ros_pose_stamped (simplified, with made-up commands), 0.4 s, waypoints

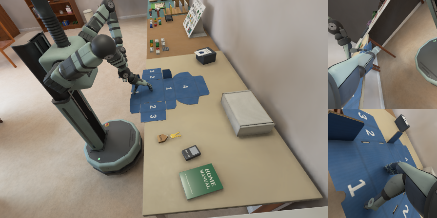R 400 -23 797, -9 -3 -100, 92 38 -10, 81, tips 13 -16 100, 18 95 101, 3 96 102, -11 96 99. L 262 175 782, 3 -14 -99, -13 98 -14, 26, tips 47 -87 63, 22 -121 81, 4 -131 82, -15 -122 82. Base. Camera 549 -844 1462, -2 69 -72, 99 -7 -9
right_pose: {position: {x: 0.3998, y: -0.0235, z: 0.7972}, orientation: {x: -0.555, y: -0.830, z: 0.039, w: 0.030}}
right_gripper: {position: 0.0806}
right_thumb: {thumb_x: 0.0129, thumb_y: -0.0160, thumb_z: 0.0996}
right_index: {index_x: 0.0179, index_y: 0.0949, index_z: 0.1008}
right_middle: {middle_x: 0.0030, middle_y: 0.0965, middle_z: 0.1023}
right_ring: {ring_x: -0.0106, ring_y: 0.0959, ring_z: 0.0987}
left_pose: {position: {x: 0.2617, y: 0.1749, z: 0.7818}, orientation: {x: -0.067, y: 0.995, z: -0.071, w: 0.009}}
left_gripper: {position: 0.0263}
left_thumb: {thumb_x: 0.0466, thumb_y: -0.0869, thumb_z: 0.0625}
left_index: {index_x: 0.0224, index_y: -0.1208, index_z: 0.0814}
left_middle: {middle_x: 0.0042, middle_y: -0.1309, middle_z: 0.0824}
left_ring: {ring_x: -0.0152, ring_y: -0.1218, ring_z: 0.0817}
base: {forward: 0.0000, left: 0.0000, turn_left: 0.000}

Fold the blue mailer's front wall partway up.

right_pose: {position: {x: 0.3980, y: -0.0262, z: 0.7896}, orientation: {x: -0.554, y: -0.830, z: 0.052, w: 0.037}}
right_thumb: {thumb_x: 0.0130, thumb_y: -0.0161, thumb_z: 0.0996}
right_middle: {middle_x: 0.0038, middle_y: 0.0921, middle_z: 0.1042}
right_ring: {ring_x: -0.0105, ring_y: 0.0964, ring_z: 0.0984}
left_pose: {position: {x: 0.2594, y: 0.1753, z: 0.7792}, orientation: {x: -0.066, y: 0.995, z: -0.070, w: 0.007}}
left_gripper: {position: 0.0254}
left_thumb: {thumb_x: 0.0468, thumb_y: -0.0869, thumb_z: 0.0626}
left_index: {index_x: 0.0224, index_y: -0.1203, index_z: 0.0818}
left_middle: {middle_x: 0.0032, middle_y: -0.1289, middle_z: 0.0853}
left_ring: {ring_x: -0.0152, ring_y: -0.1219, ring_z: 0.0816}
base: {forward: 0.0000, left: -0.0003, turn_left: -0.001}
